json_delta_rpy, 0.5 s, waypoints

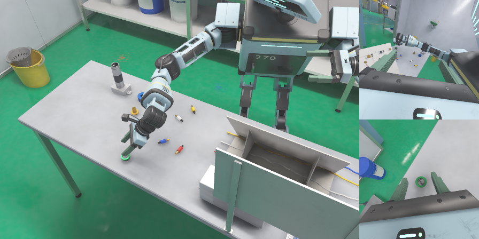R 650 -612 79, 22 -65 -72, -95 -32 0, 60. L 430 70 381, -1 -100 -7, -99 0 14, 110. Camera 1354 -200 1073, -66 -16 -74, -17 98 -6

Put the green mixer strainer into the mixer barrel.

{"right": {"position": {"x": 4.8, "y": -7.9, "z": -53.4}, "rotation": {"roll": 0.0, "pitch": 0.0, "yaw": -0.1}}, "left": {"position": {"x": -0.1, "y": -0.1, "z": 0.0}}}
